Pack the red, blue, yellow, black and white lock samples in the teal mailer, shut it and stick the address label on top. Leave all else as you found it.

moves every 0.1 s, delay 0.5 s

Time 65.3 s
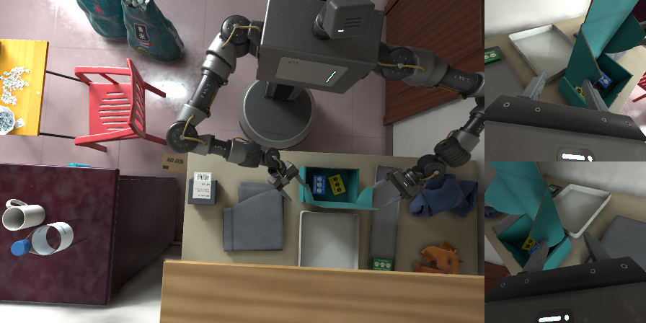C586 R555768239562550440431500428069e450715286 L634767234431550448440500580068e714716323

R509500498500480500500 L489500499500520500500
R510500499500480500500 L490500499500520500500
R510500499501481500500 L490500499500518500500
R510500499501483500500 L489500499500516500500
R513500500500489500500 L486500501500510499500
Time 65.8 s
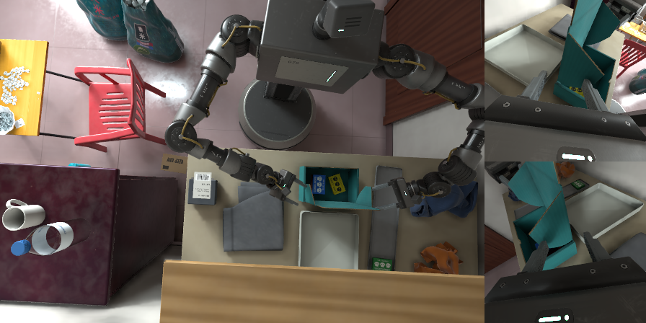C586 R559768237578550462456500410069e450714286 L630767233418550472467500594068e709718311

R518500501 L482500503500505499500
R521500501 L479500504
R523499500 L478500503
R522499499 L478500502
R522500499 L478501502
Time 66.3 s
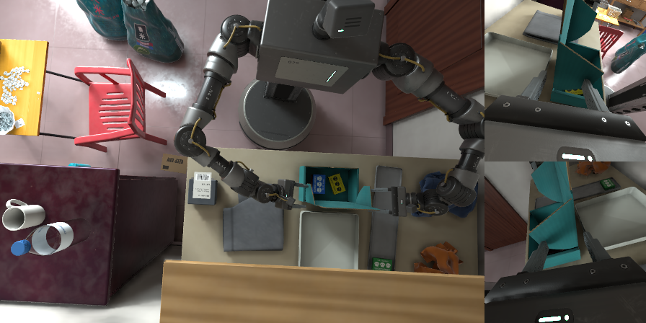C586 R564768236586550492490500400069e458712283 L625767232413549501501500600069e701719295

R521501499 L478500502
R519500501500501500506 L480500503500500500507
R512500505 L487500506
R505500507 L495500507
R501500506500500500500 L500500506500499500497
